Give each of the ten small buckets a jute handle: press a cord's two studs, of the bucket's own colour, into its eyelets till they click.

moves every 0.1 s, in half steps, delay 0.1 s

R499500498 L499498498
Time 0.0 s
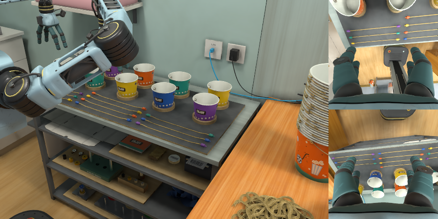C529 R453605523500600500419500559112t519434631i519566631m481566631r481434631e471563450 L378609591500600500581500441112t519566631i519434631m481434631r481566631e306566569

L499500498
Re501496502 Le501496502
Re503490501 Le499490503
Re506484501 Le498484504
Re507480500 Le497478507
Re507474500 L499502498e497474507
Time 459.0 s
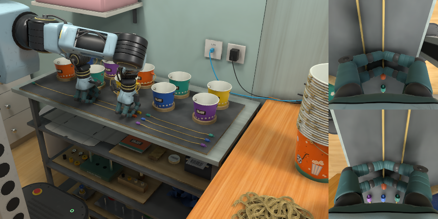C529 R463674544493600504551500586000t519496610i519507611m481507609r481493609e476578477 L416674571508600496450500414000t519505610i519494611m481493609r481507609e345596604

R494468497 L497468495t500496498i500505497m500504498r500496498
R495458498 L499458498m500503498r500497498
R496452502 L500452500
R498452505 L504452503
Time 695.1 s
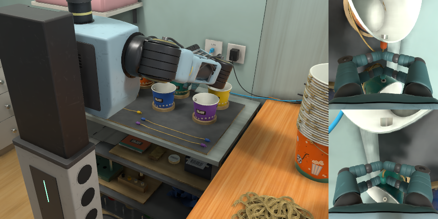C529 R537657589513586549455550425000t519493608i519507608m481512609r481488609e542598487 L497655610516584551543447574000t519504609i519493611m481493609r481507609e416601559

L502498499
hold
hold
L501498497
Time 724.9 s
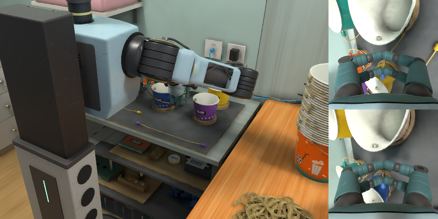C529 R523655547530585543464552422000t519496610i519507611m481507610r481493610e556597467 L482652573525584549462555426000t519505610i519494610m481493609r481507609e399583567

R514506531503502501500 L516506514
R509502522 L512504510
R507500514 L508502503
hold
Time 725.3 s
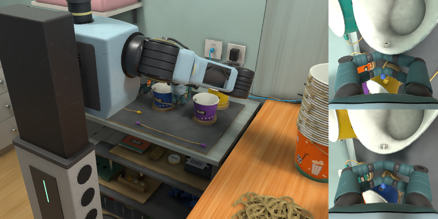C529 R525656552530585544463553423000t519496610i519507611m481507610r481493610e555598469 L485654576525583550462556426000t519505610i519494610m481493609r481507609e401584567

L504500498
L503498496
hold
hold
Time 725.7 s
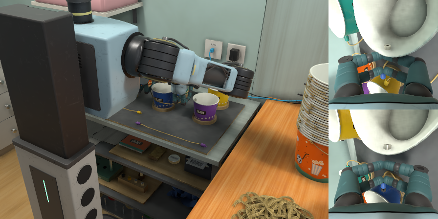C529 R525656553530585544463553424000t519496610i519507611m481507610r481493610e555598469 L486654576525583550462556426000t519505610i519494610m481493609r481507609e402584567

hold
hold
hold
hold
R499500498
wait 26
R499500498499498498500
R500500500
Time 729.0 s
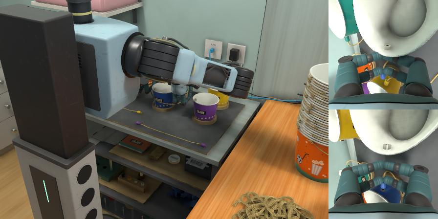C529 R525656553530585544463553424000t519496610i519507611m481507610r481493610e555598469 L486654575525583550462556426000t519505610i519494610m481493609r481507609e402584567

hold
R498498501
R494498501
R492498502
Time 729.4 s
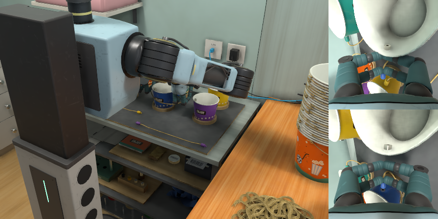C529 R525656553530585544464553423000t519496610i519507611m481507610r481493610e555598469 L486654575525583550462556426000t519505610i519494610m481493609r481507609e402584567

R492498502
R492498502
Li500505497m500504498r500496498
L501500497
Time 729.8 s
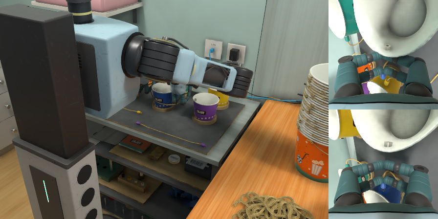C529 R524656554530585544464553423000t519496610i519507611m481507610r481493610e555598470 L486654575525583550462556426000t519505610i519493610m481493609r481507609e402584567

Li500506496
R497500499 Lm500505497r500495497
hold
hold
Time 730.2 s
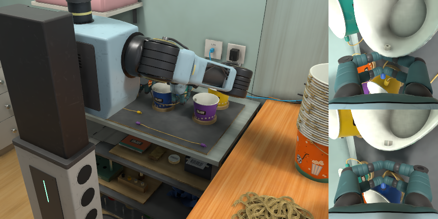C529 R524656554530585544464553423000t519496610i519507611m481507610r481493610e555598470 L486654575526583550462556426000t519504610i519493611m481493610r481507610e402584567

hold
hold
hold
hold
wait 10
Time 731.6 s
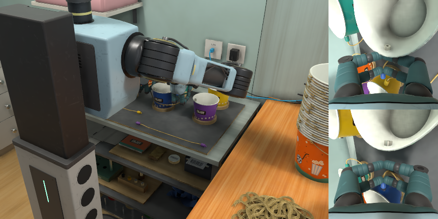C529 R524656554530585544464553423000t519496610i519507611m481507610r481493610e555598470 L486654575526583549462556426000t519504610i519493611m481493610r481507610e402584567

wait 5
Rt500505496i500492494m500494495r500506495
R496498500500502500500t500508494i500488491m500490492r500510492
Rt500510491i500484486m500486488r500514488
Rt500510491
hold
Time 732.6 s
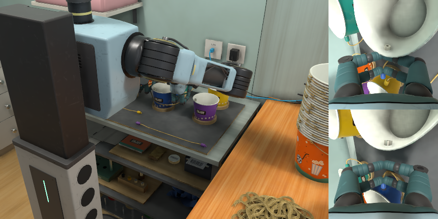C529 R524656554530585544463553423000t519496609i519506610m481506609r481494609e554598470 L486654575526583549462556426000t519504610i519493611m481493610r481507610e402584567

hold
hold
hold
hold
R496498500 L503500496
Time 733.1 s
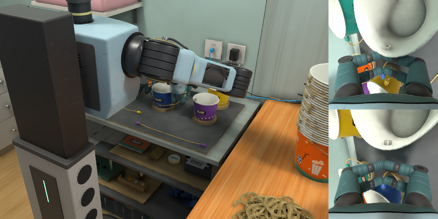C529 R524656554530585544463553423000t519497609i519506610m481506609r481494609e554598470 L486654575526583549462556426000t519504610i519493611m481493610r481507610e402584567

R494498501
R490498503 L504500495
R488500504 L506500495
R485500506 L510500493
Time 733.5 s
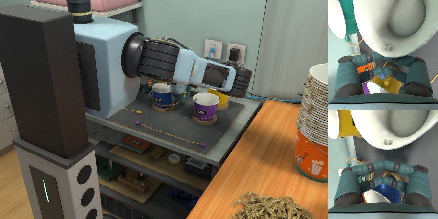C529 R524656554530585544463553423000t519497609i519506610m481506609r481494609e554598471 L486654575525583550462556426000t519504609i519493611m481493610r481507610e402584567

R481500508 L512502489
R480500508 L514502488
R480498508 L514502488
R480498508
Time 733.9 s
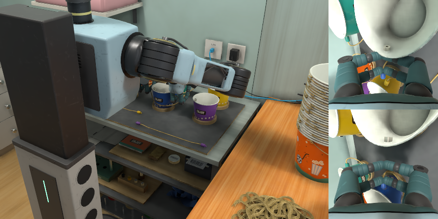C529 R523656554530585543463553423000t519497609i519506610m481506609r481494609e553599472 L486654575526583550462556426000t519504609i519493610m481493610r481507610e402584567

R483498507
hold
L512502489
hold
hold
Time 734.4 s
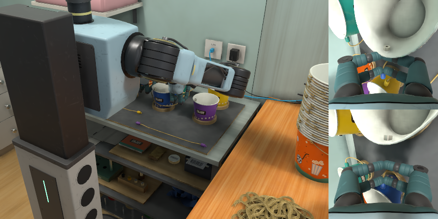C529 R523656555530585544463553423000t519497609i519506610m481506609r481495609e553599472 L486654575526583549462556426000t519503609i519493610m481493610r481507610e402584567

hold
Li500507496
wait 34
R489498501t500509493i500486488m500488490r500511491 L510500493
R495498498t500508494i500487490m500490492r500510492 L504500495500500500500
R496500497t500503496i500492493m500494495r500505495 L500498500499500498500
R499500498t500494499i500503497m500504499r500496499 L493494504498498496500
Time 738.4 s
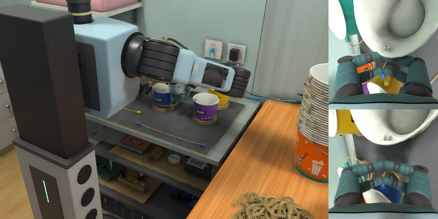C529 R523656554530585544463553423000t519497609i519506610m481506609r481494609e554599471 L486654575526583549462556426000t519503609i519493610m481493610r481507610e402584567

Rt500488500i500510499m500510500r500490500 L488486507494492492500
Rt500489501i500510500m500511501r500489501 L482476509491486487500
Rm500509501r500490501 L483472511485476481500
Rt500497500i500504500m500504500r500496500 L485470510483468477500
